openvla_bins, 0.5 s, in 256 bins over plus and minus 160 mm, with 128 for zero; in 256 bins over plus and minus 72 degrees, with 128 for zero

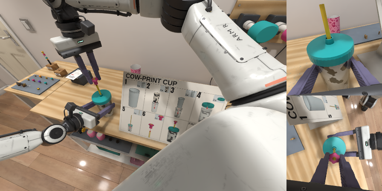R -209 -71 432, 0 70 72, -67 53 -51, 27. L -204 42 561, 37 -35 86, 92 29 -28, 78. Base. Head -35 46. Camera 1349, 0 -70 -72

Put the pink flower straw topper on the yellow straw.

129 131 130 128 128 128 29 128 128 128 128 128 128 109 128 128 128 128 128
